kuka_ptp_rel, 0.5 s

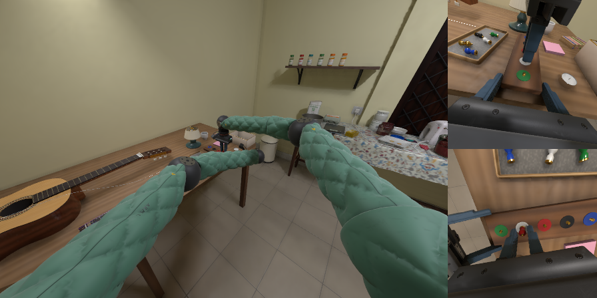R joints 92 27 -106 56 -80 78 80, 1030 -256 44, 0 0 -100, 78 62 0, 21. L joints 82 -22 -113 41 35 -88 -70, 971 -296 17, 75 51 -42, 56 -83 0, 80. Torso joints 557. Camera 154 -29 581, 84 -22 -50, -25 -97 0

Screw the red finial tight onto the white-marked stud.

R: PTP_REL {A1 -0.41, A2 0.08, A3 1.15, A4 -0.20, A5 -0.57, A6 0.70, A7 -58.54}
L: PTP_REL {A1 0.13, A2 0.06, A3 0.07, A4 0.16, A5 0.04, A6 -0.09, A7 -0.03}
L: GRIP(73.8)
SET_torso({t1 -1.6})
